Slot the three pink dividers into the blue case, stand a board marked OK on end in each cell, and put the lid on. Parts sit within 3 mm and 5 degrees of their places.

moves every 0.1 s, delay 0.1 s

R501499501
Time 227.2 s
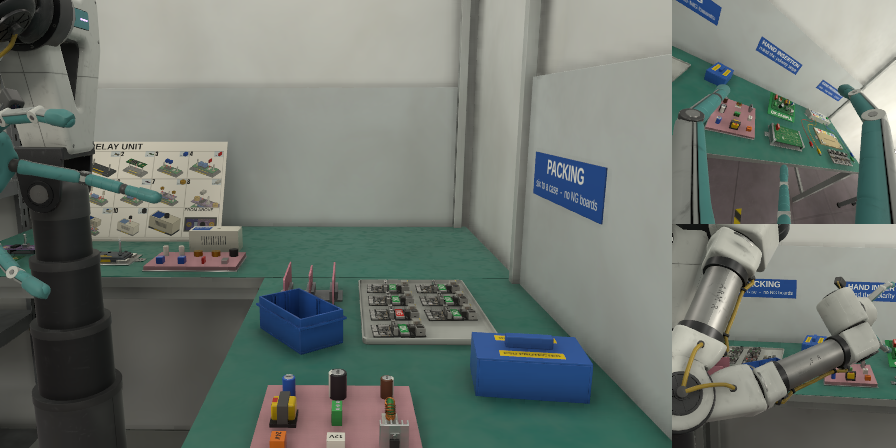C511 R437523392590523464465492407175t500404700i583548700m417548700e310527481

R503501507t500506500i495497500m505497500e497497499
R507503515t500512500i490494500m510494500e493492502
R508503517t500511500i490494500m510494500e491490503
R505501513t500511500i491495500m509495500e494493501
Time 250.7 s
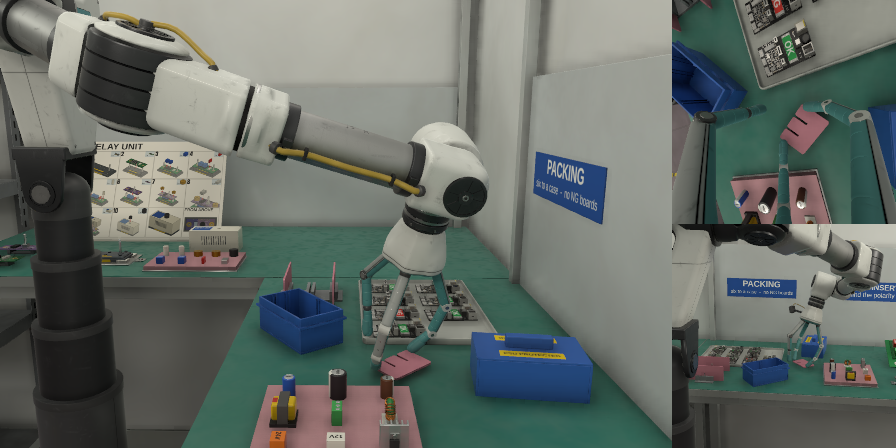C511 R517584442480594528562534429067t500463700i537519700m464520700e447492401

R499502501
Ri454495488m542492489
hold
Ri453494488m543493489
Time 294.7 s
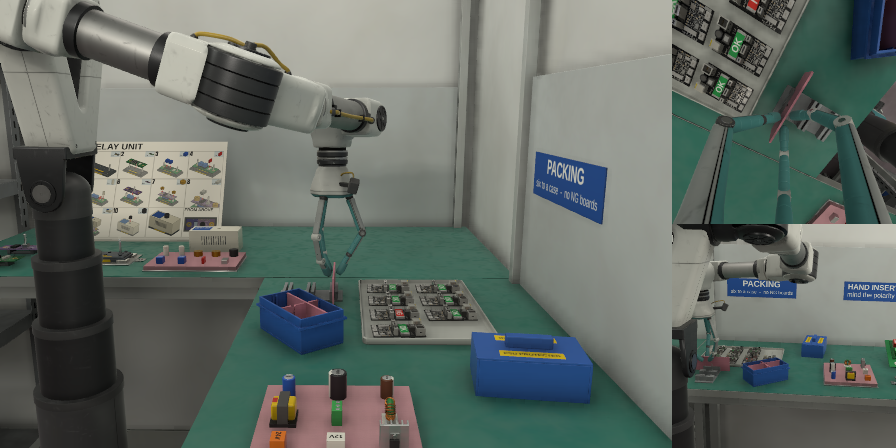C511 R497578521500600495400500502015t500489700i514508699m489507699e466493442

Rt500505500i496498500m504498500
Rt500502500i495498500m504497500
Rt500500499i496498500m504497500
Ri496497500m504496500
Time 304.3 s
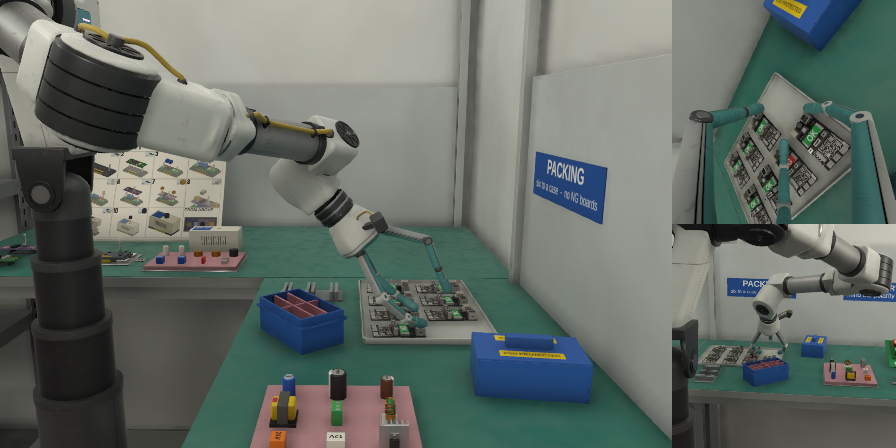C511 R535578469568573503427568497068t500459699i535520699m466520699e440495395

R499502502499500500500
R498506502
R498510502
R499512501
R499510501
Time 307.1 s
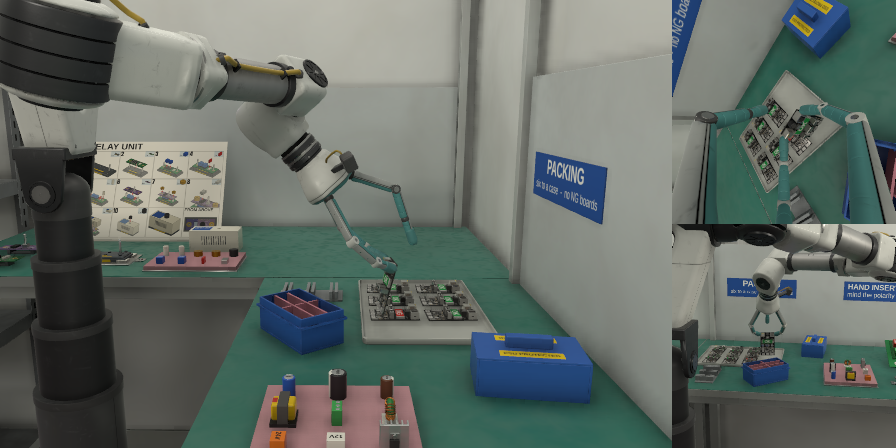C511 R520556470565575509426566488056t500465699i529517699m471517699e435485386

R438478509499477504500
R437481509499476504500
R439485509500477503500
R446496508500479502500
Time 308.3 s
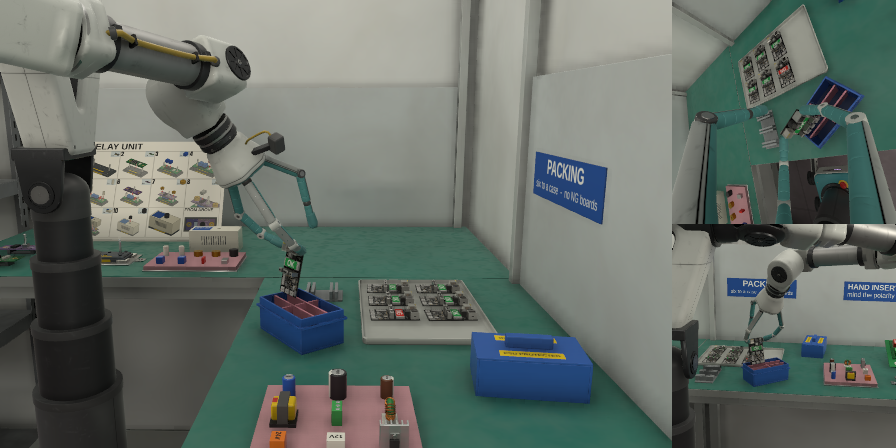C511 R483552476550579536436562454056t500465699i529517699m471517699e413476371

hold
hold
hold
hold
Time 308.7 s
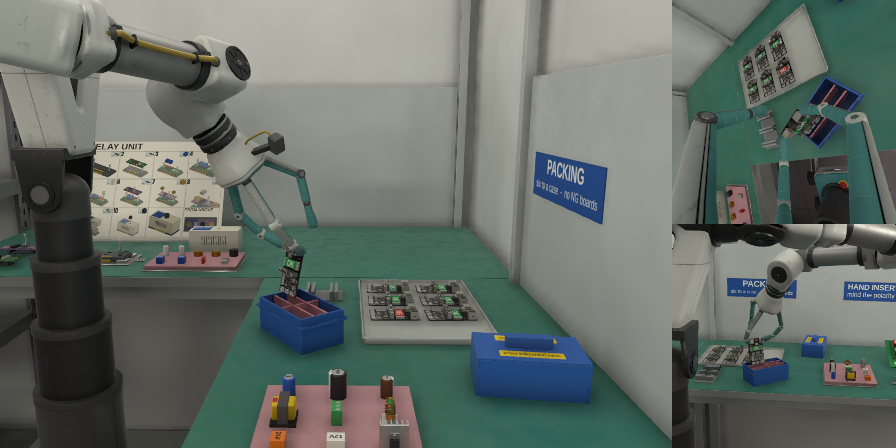C511 R483552476550579535436562454056t500465699i529517699m471517699e413476371

hold
hold
hold
hold
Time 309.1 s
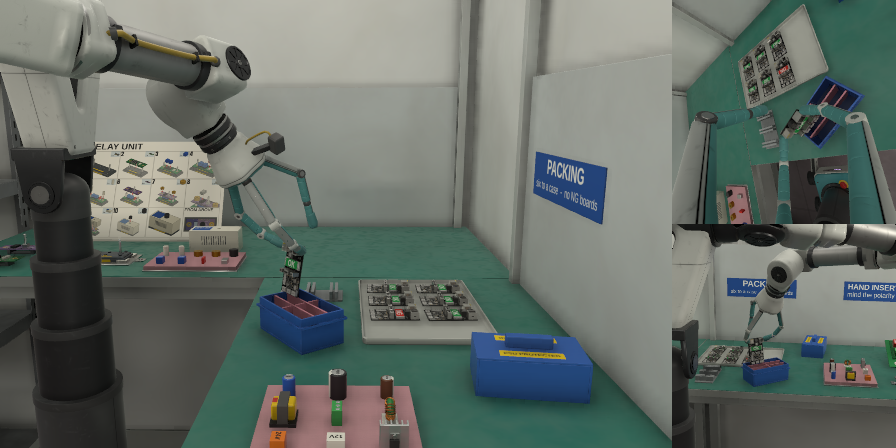C511 R483552476550579536436562454056t500465699i529517699m471517699e413476371

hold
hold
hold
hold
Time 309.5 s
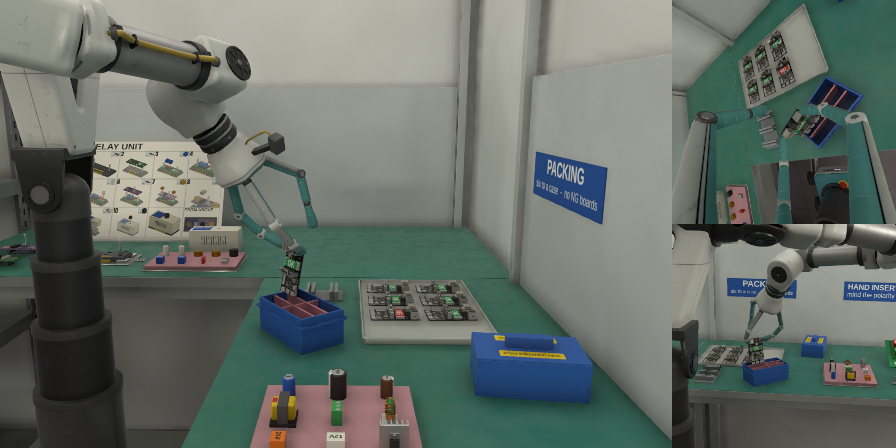C511 R483552476550579536436562454056t500465699i529517699m471517699e413476371

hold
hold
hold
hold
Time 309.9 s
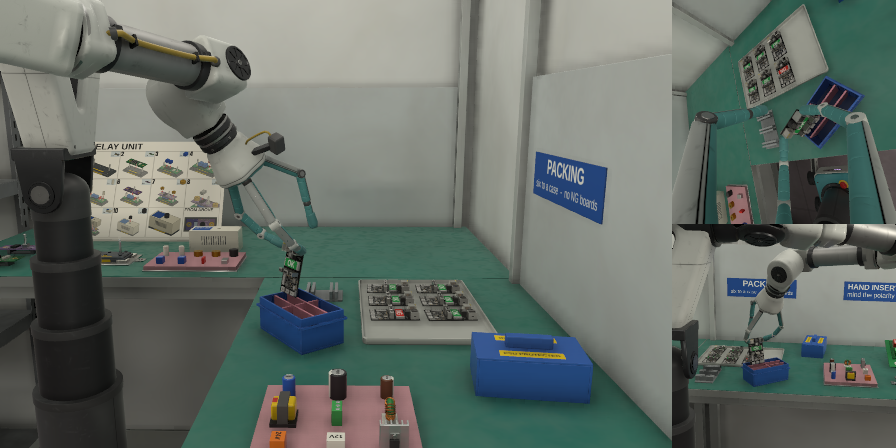C511 R483552476550579535436562454056t500465699i529517699m471517699e413476371

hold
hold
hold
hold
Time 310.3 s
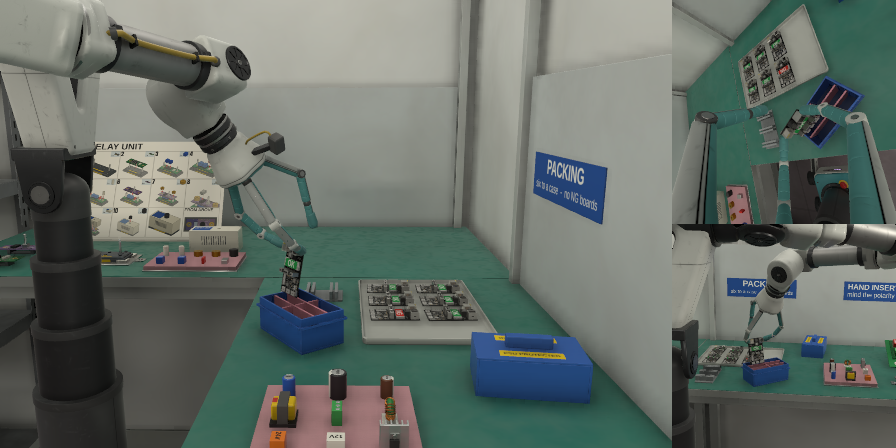C511 R483552476550579535436562454056t500465699i529517699m471517699e413476371

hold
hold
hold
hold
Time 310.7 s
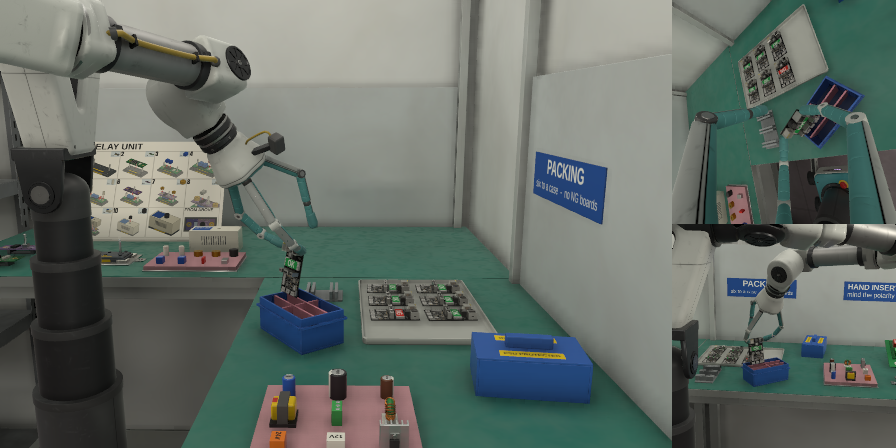C511 R483552476550579535436562454056t500465699i529517699m471517699e413476371

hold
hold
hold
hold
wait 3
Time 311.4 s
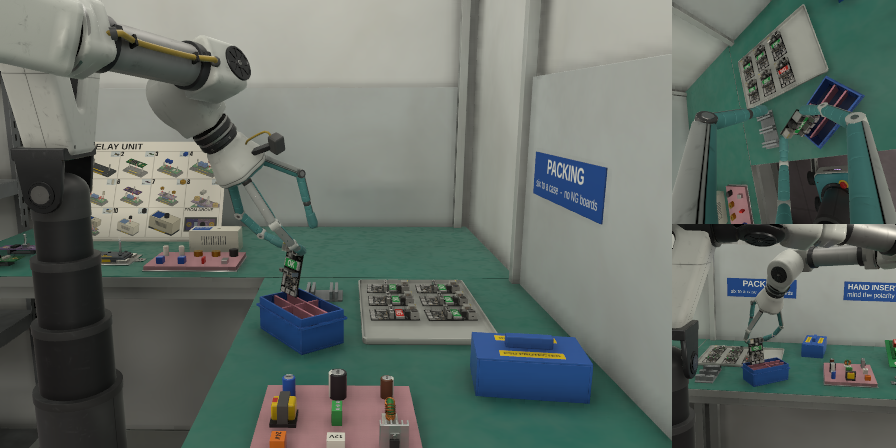C511 R483552476550579535436562454056t500465699i529517699m471517699e413476371

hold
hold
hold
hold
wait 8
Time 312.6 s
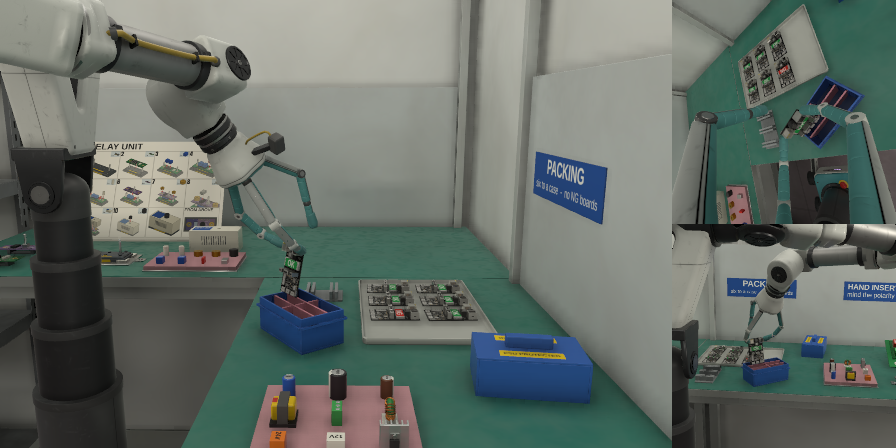C511 R483552476550579535436562454056t500465699i529517699m471517699e413476371

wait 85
R495500498500499500500
R490501495501498501500
R486503491501498501500
R484505490501498501500
R487510492
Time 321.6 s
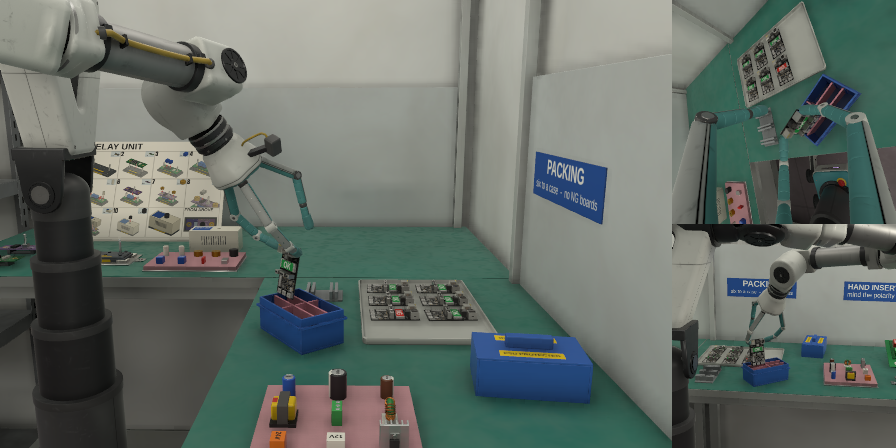C511 R481552475549579537436562453056t500465699i529517699m471517699e410475369

R491514495500498500500
R496517499500499500500e497500500
R500518502
R501517503
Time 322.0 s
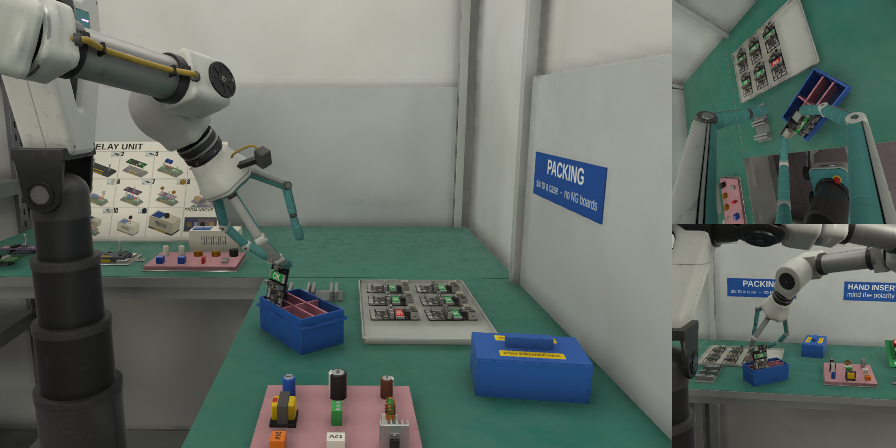C511 R478557472548579538437562453056t500465699i529517699m471517699e406475368

R499516502
R496514499
R493510498
R492508496
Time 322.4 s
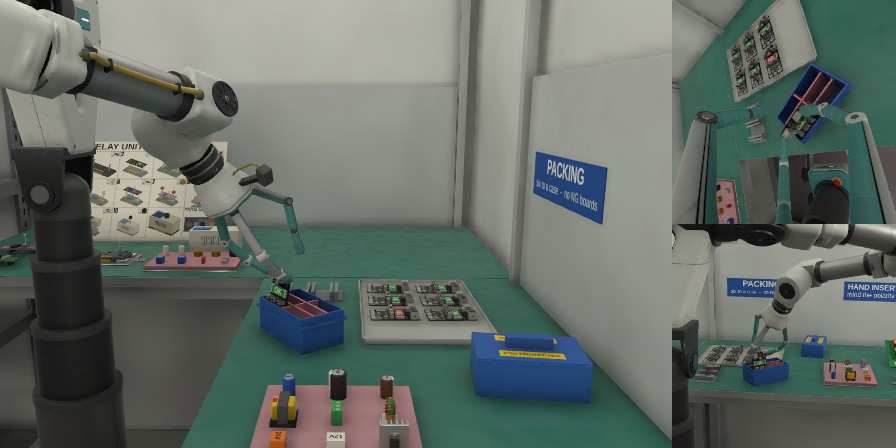C511 R478563472548579538437562453056t500465699i529517699m471517699e407476369

R492505497
R494505498
R497504500
hold
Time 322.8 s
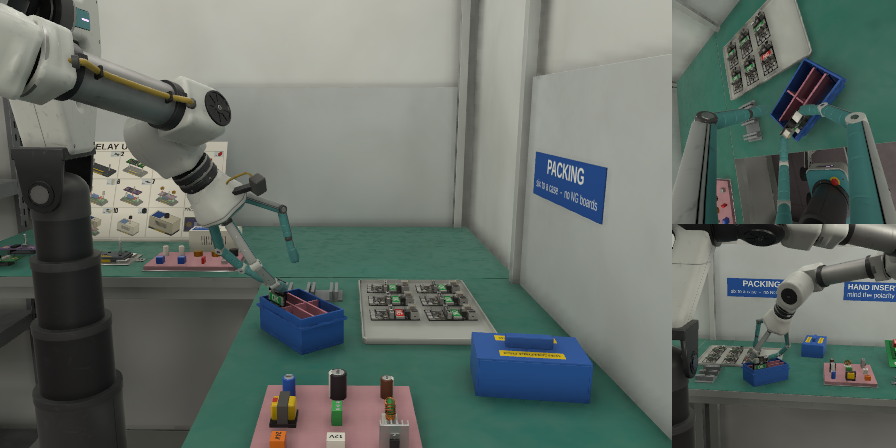C511 R476565471548579538437562453056t500465699i529517699m471517699e405476368

R499501501
hold
hold
hold
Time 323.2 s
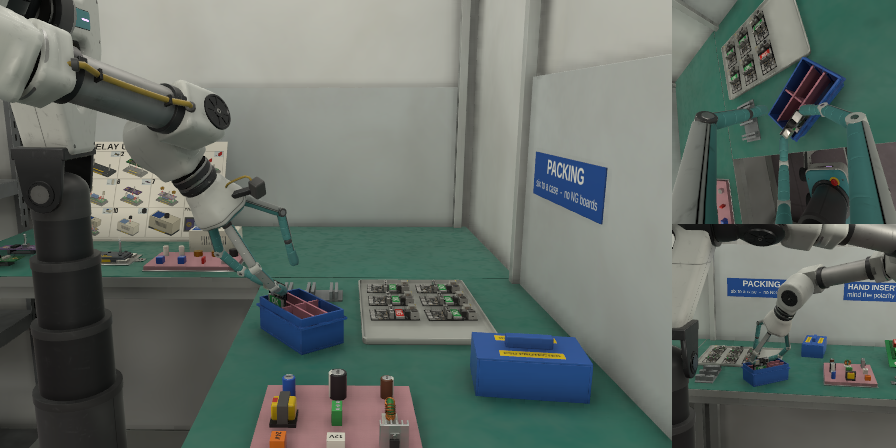C511 R476566471548579538437562453055t500465699i529517699m471517699e405477368

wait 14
Ri499500500
R499497501i500501500m500501500
R499492501t500499500i501501500m499501500
R499486501i502501500m498501500
R499484502
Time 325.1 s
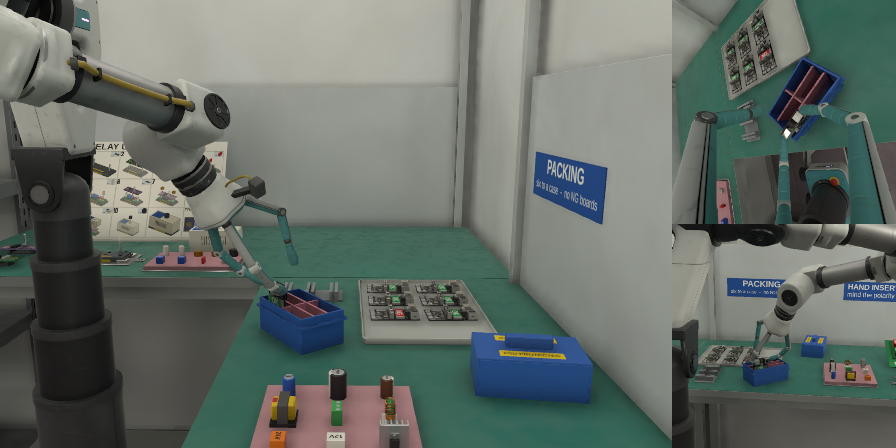C511 R476566471548579538437562453057t500465699i530517699m470517699e405476368

R500484502
R503481505500501500500
R509479508499503500500
R521484515499507500500
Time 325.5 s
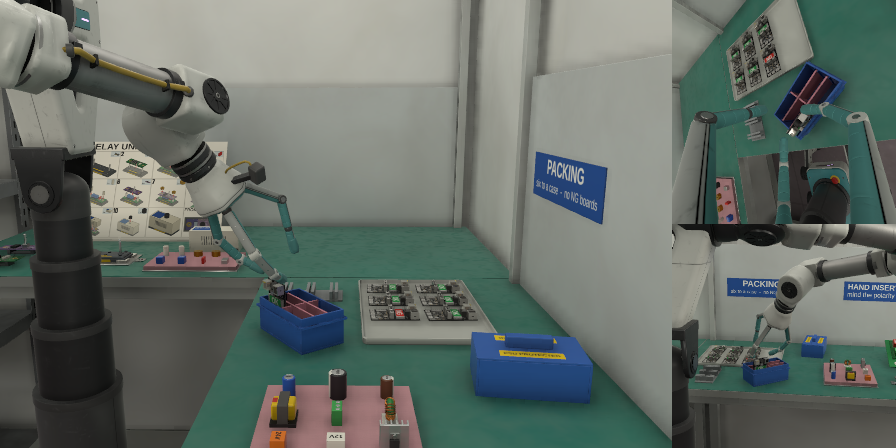C511 R476560471548579538437562453059t500465699i531518699m469518699e404475368

R533494522499511500500e542514518
R543506528499515500500e555523528
R548513532499517500500e559527534
R549516533499518499500e557531541
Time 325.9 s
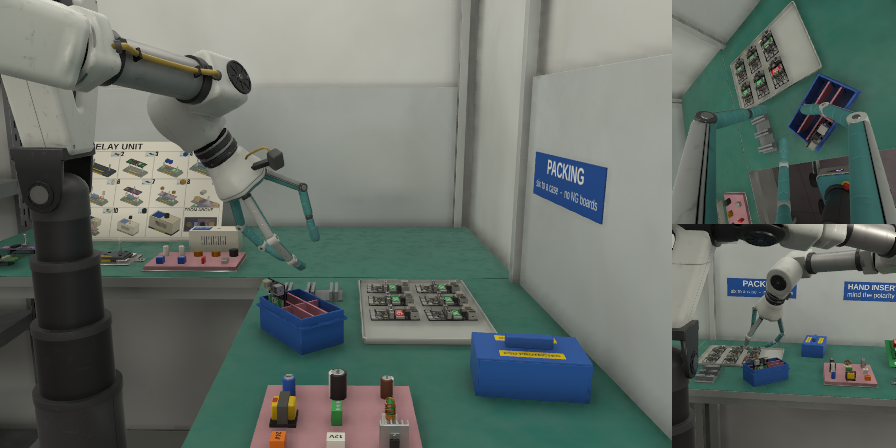C511 R486558476552579532432561459059t500464699i531518699m469518699e417479373

R550518533499518498500e552531544
R550518533499517497500e547530547
R550518533499517497500e542529549
R549517532500517496500e537528551
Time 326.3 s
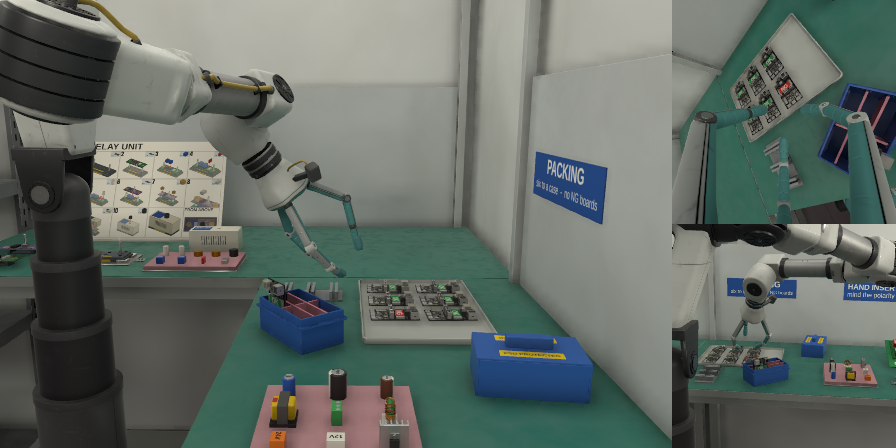C511 R504564486558579520426561474059t500464699i531518699m469518699e436489389

R549517532500517496500e533527552
R549518532501517495500e529526554
R548518531501517494500e526523555
R541519528501515495500
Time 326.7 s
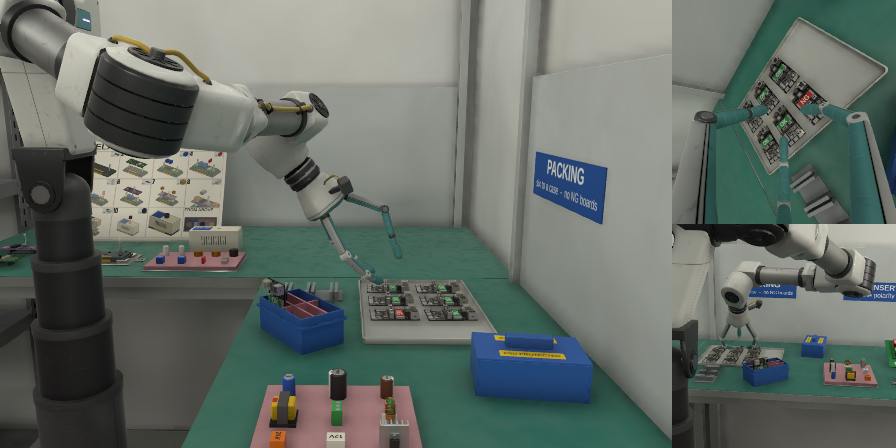C511 R519569495563577509424564487059t500464699i531518699m469518699e449499407

R533518523501512495500
R521514514
R511509508500504498500
hold
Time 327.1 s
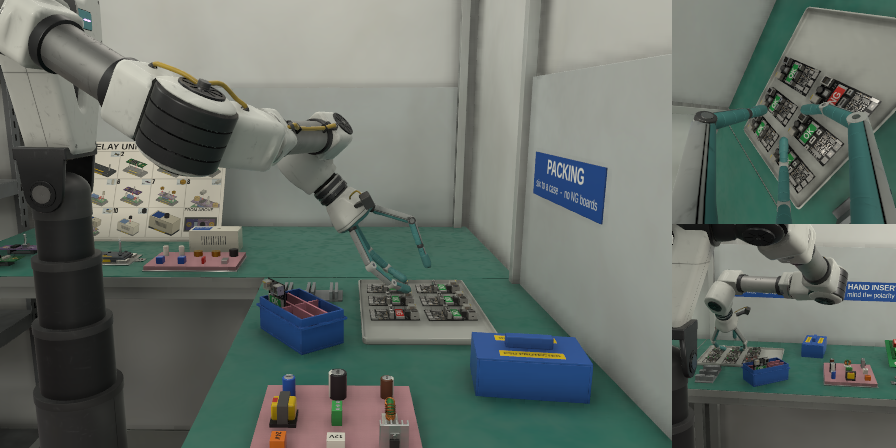C511 R534577504568573499427568501059t500464699i531518699m469518699e455505423

R500501501
R499500500500500499500
R499499501
hold
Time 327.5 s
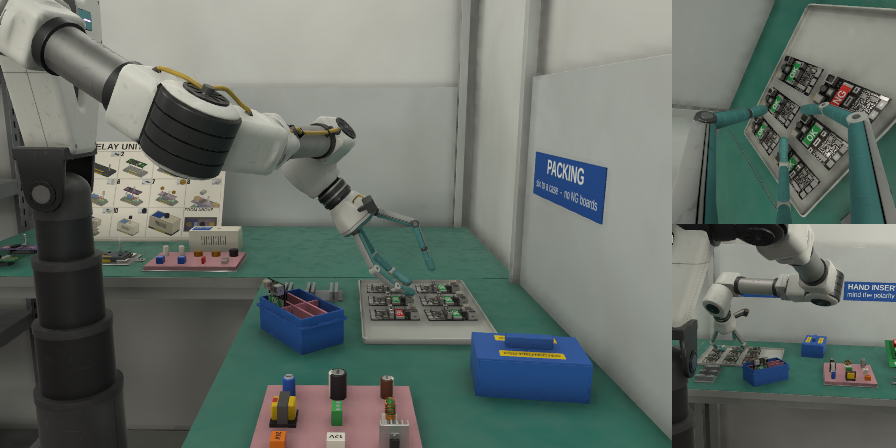C511 R536578505569573498427569502059t500464699i531518699m469518699e455506424

R499499501t500497500i502502500m498502500
R499503501t500495500i504503500m496503500
R499506502
R499510502i502501500m498501500
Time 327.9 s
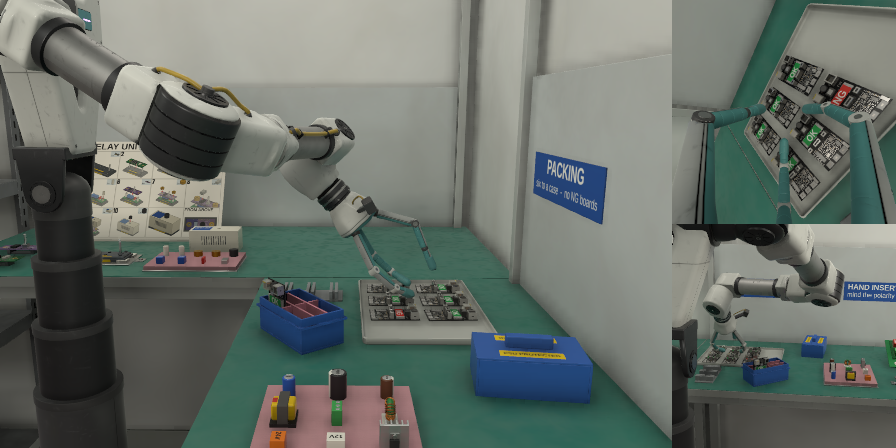C511 R536578505569572498428569502066t500461699i534520699m466520699e455506424

R499511502
R499510501
R499507501
hold
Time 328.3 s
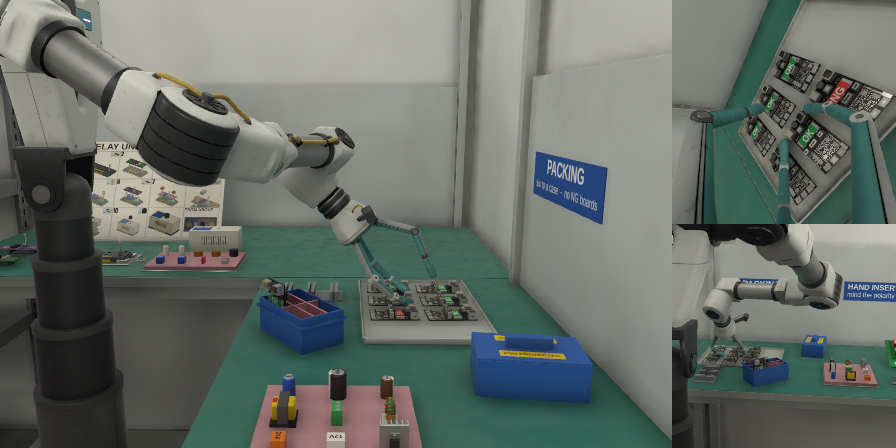C511 R536582505569572498428569502068t500460699i535520699m465520699e454508425

hold
hold
R499500501t500502500i498499500m502499500
R499501500t500508500i493496500m507496500
Rt500512500i490494500m510494500
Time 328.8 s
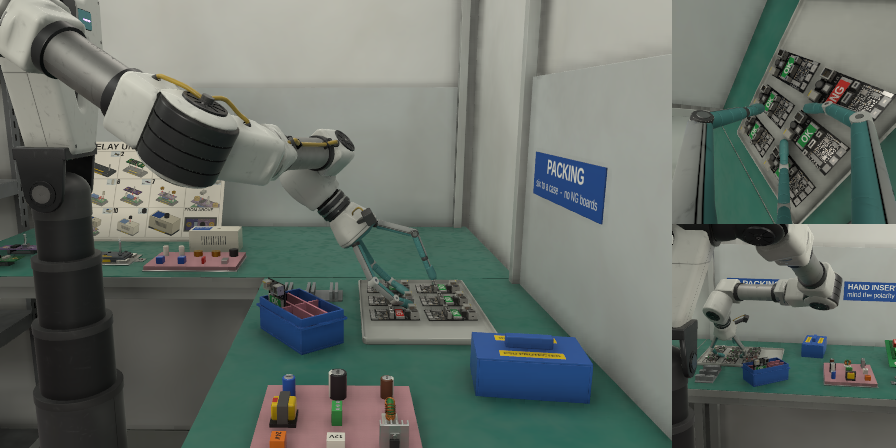C511 R536583505569572498428569502067t500460699i535520699m465520699e454508425

Rt500501500i498499500m502499500
Rt500499500i499499500m501500500
hold
Rt500502500i497499500m503499500
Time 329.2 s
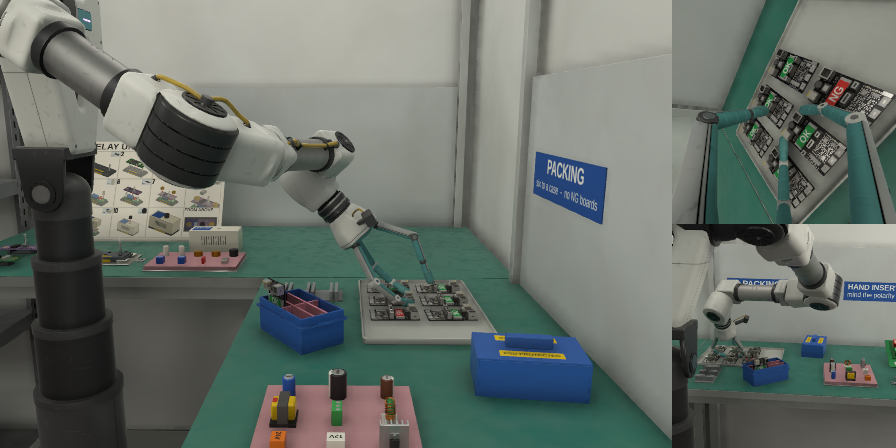C511 R536584505569572498428569502055t500466699i530517700m470517700e454509425

hold
R498495501
R497490501500499500500m502499499
R494477501
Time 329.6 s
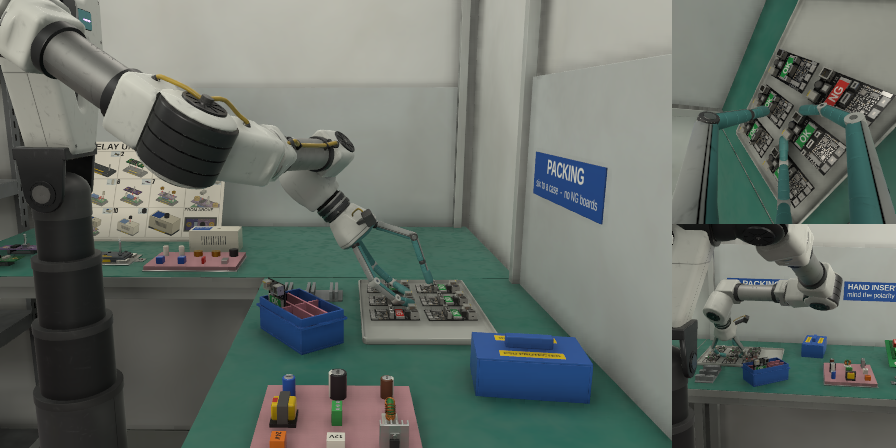C511 R535583505569572498428569502053t500468699i529516700m471516700e454509425

R490465501
R487451501
R484444499500500501500e506476484
R479445491500497502500e502472475
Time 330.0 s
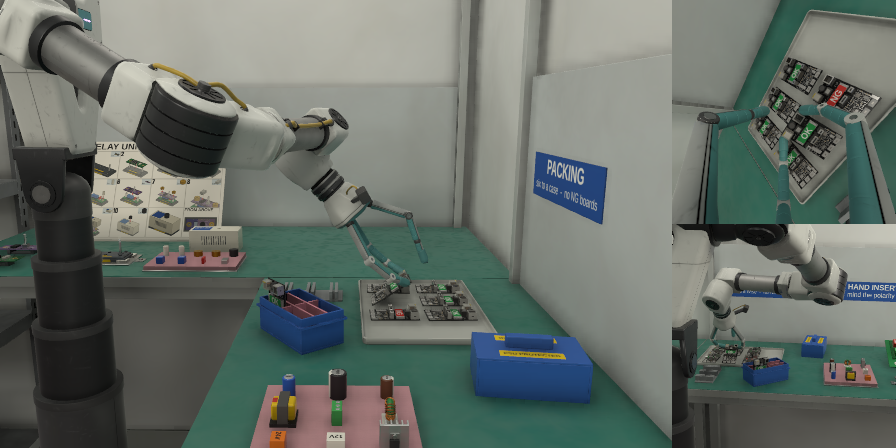C511 R533574505569572499428569501053t500468699i529516700m471516699e454505422

R475451481499493503500
R469461468499487504500
R464469459498483505500
R461475452498481505500
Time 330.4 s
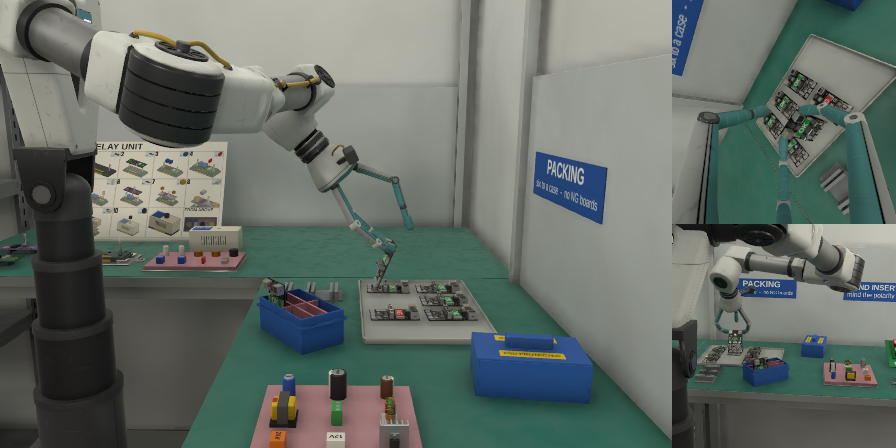C511 R524556498566575505426566494053t500468699i529516700m471516699e453496411

R460477450499480505500
R460477450499479504500
R460478451500479503500
R460484452500479502500
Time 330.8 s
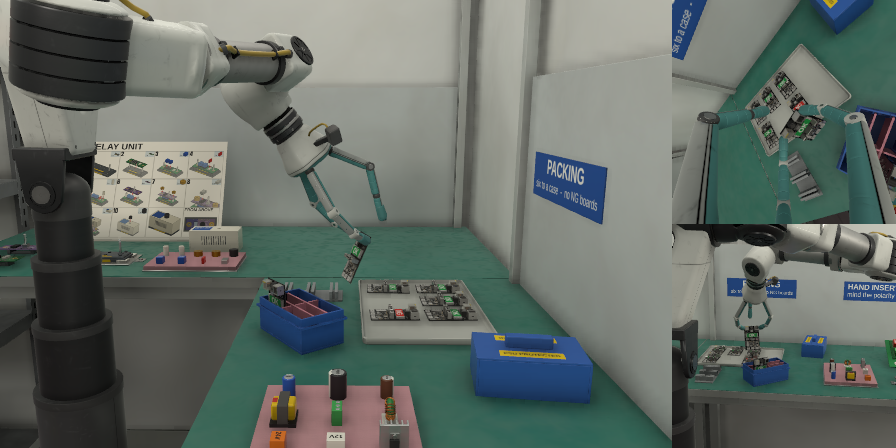C511 R510548481560578518426562475053t500468699i529516700m471516699e438485388

R461492454501479502500
R465505460501481501500
R471514469501484500500
R481517481500490500500
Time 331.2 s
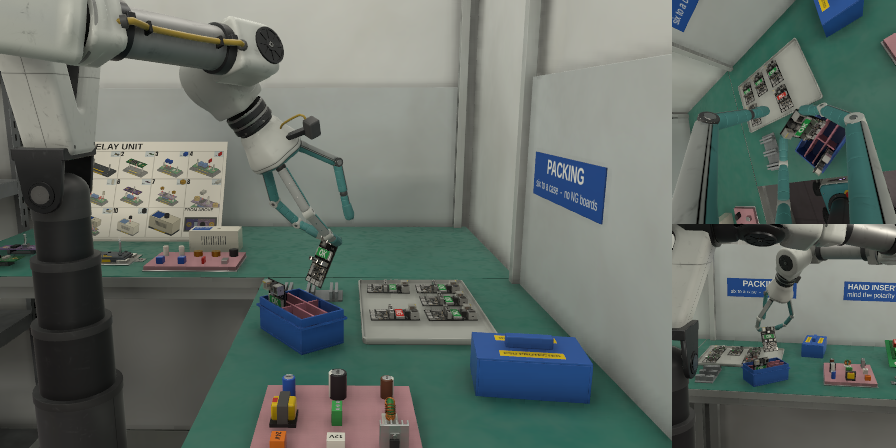C511 R497547467552579532433561459053t500468699i529516700m471516699e414476371

R489514490500494500500
hold
hold
hold
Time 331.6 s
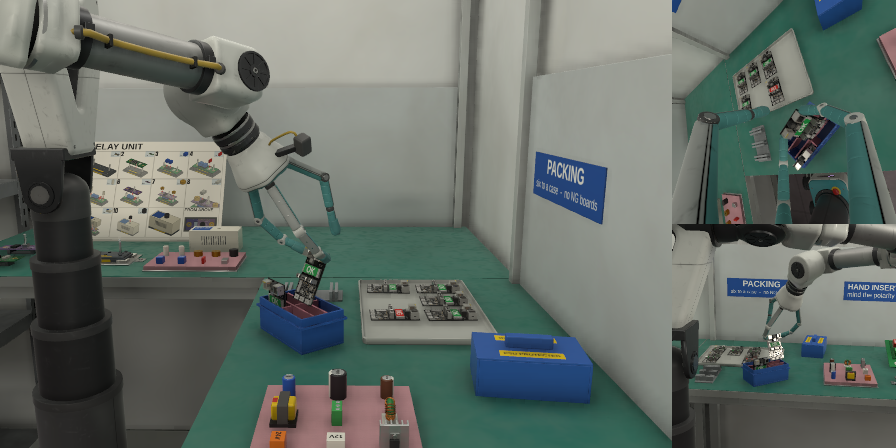C511 R493551463550579536436562454053t500468699i529516700m471516699e405474368

hold
hold
hold
hold
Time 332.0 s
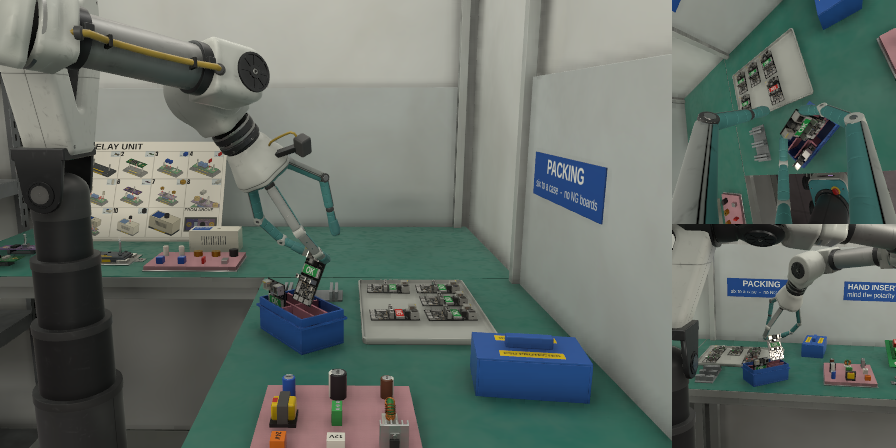C511 R493551463550579536436562454053t500468699i529516700m471516699e405474368

hold
hold
hold
hold
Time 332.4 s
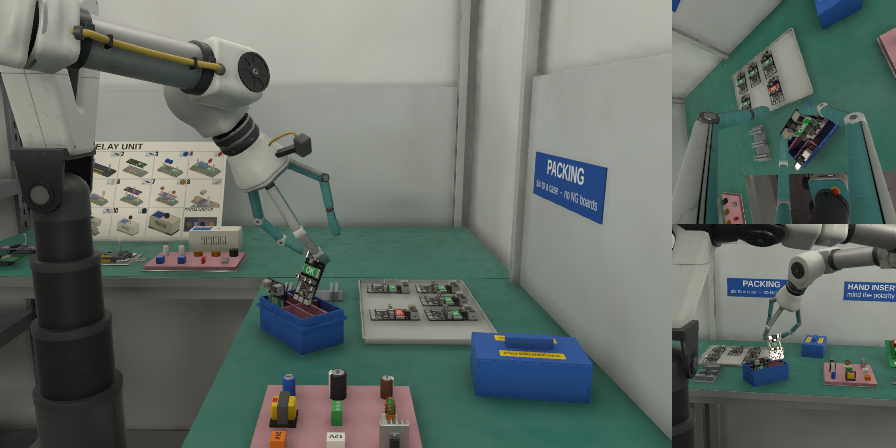C511 R493551463550579536436562454053t500468699i529516700m471516699e405474368

hold
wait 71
R497504500500499500500
R494509499500498500500
R493514498
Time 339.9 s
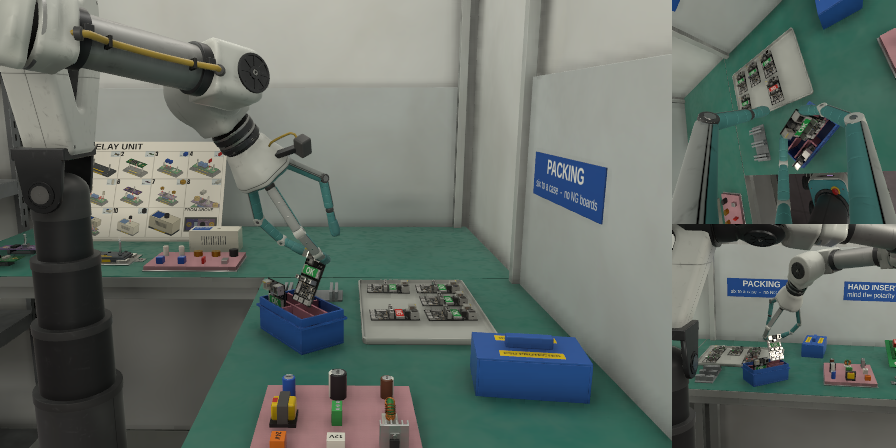C511 R493552463550579536436562454053t500468699i529516700m471516699e405474368

R492516497
R494517498e496500499
R495518498e497500499
R496517499
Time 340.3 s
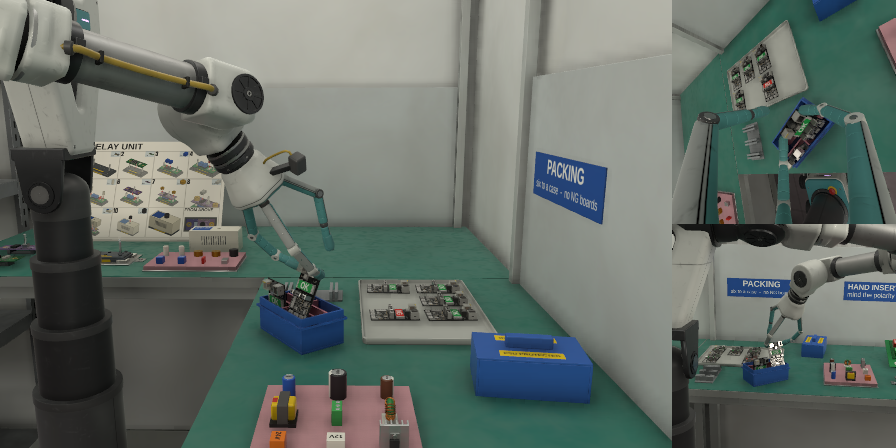C511 R491558461549579537437562453053t500468699i529516700m471516699e403475367

R496516499
R494514498
R492511497
R490506495
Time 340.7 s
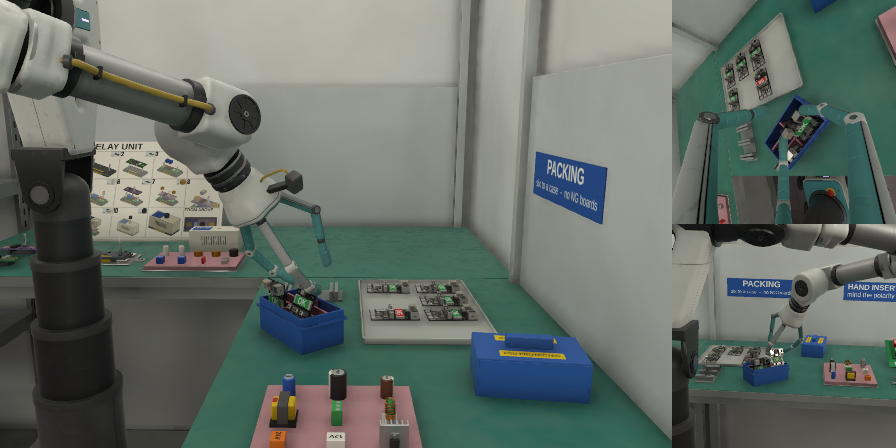C511 R489564460549579537437562453053t500468699i529516700m471516699e403476367

R488502494
R488501494
R490502496
R493504498
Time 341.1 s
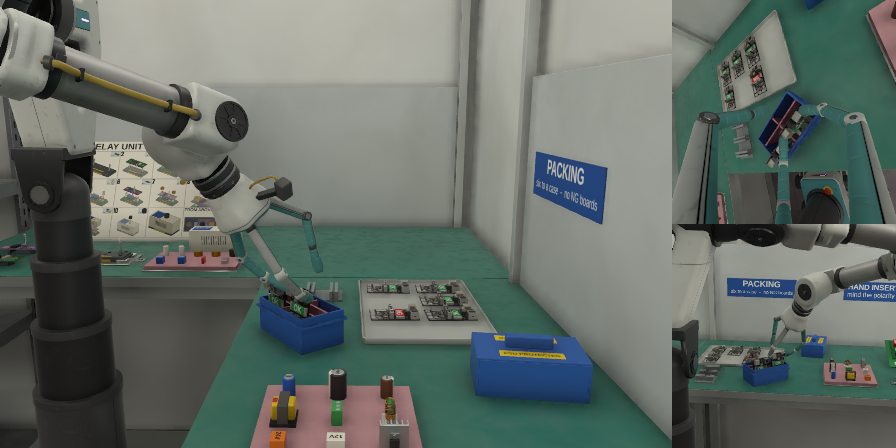C511 R486565458549579537437562453053t500468699i529516700m471516699e400475366

R497504500
R498503501
hold
hold
